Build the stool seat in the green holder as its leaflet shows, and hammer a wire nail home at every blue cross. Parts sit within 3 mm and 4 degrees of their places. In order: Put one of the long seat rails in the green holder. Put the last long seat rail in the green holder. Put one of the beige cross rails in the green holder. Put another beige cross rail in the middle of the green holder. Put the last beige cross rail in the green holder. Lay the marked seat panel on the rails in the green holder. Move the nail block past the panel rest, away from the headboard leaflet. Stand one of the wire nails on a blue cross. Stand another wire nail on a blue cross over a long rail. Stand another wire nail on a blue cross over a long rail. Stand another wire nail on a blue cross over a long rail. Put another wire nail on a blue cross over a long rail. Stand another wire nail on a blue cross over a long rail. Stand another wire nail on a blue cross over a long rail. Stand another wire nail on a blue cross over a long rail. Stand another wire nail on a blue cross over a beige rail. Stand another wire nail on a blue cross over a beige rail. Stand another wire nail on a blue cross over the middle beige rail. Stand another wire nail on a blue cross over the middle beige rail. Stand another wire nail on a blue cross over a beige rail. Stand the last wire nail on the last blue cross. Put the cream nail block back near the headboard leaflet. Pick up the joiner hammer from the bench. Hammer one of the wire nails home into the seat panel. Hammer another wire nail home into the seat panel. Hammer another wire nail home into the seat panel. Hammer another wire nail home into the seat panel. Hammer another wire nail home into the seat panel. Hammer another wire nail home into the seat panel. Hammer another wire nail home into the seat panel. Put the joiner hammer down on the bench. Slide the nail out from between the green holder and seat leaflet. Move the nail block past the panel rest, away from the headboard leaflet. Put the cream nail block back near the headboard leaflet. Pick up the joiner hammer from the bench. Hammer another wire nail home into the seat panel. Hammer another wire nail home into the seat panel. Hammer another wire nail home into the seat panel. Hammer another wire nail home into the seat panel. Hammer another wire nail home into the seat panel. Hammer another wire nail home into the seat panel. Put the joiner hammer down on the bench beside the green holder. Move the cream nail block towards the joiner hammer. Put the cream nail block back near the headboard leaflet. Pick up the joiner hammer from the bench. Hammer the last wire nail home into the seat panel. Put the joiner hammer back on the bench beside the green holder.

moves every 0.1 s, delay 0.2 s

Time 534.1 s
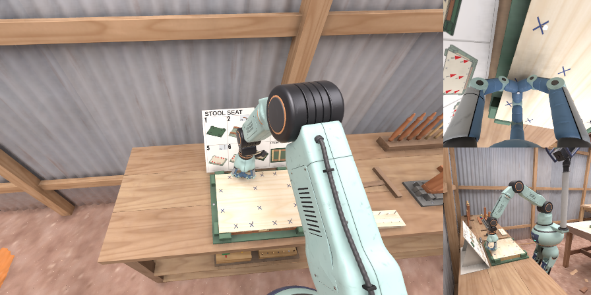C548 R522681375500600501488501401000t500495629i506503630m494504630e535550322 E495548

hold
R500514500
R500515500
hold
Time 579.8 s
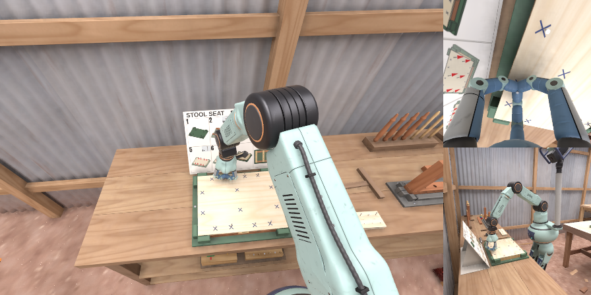C548 R503681373499600501492501400000t500495630i505503630m494504630e525552320 E495548

hold
R500513498
R500514498
R500515498
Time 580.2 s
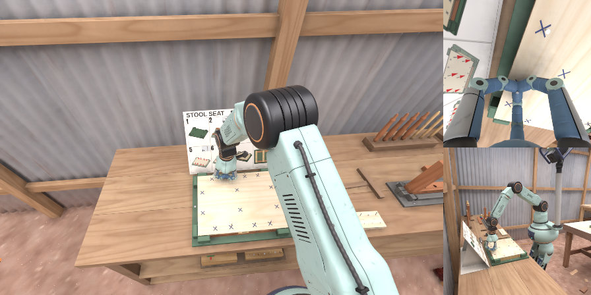C548 R503681373499600501492501400000t500495630i505503630m494504630e525552320 E495548

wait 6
R501516498
hold
hold
hold
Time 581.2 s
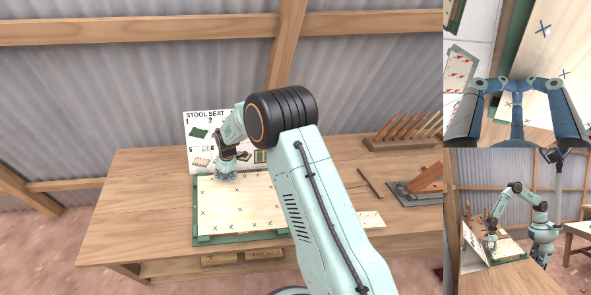C548 R503681373499600501492501400000t500495630i505503630m494504630e525552320 E495548

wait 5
R501517498
hold
Rt500516487
hold
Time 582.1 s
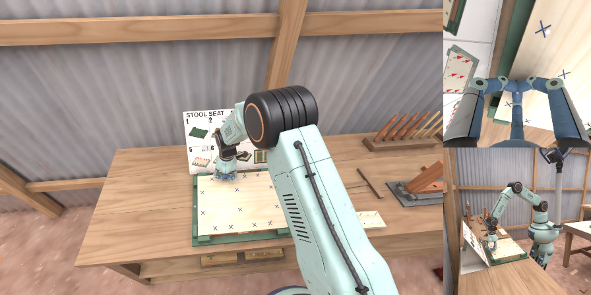C548 R503681373499600501492501400000t500495630i505503630m494504630e525552320 E495548

R501518497
hold
hold
hold
hold
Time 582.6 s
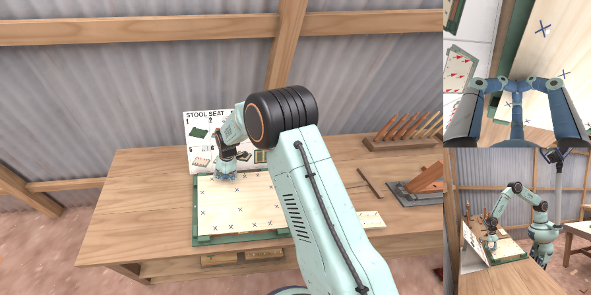C548 R503681373499600502492501400000t500494630i505503630m494503630e525552320 E495548

hold
hold
hold
R501518498
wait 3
R501519498
hold
hold
Rm521488479
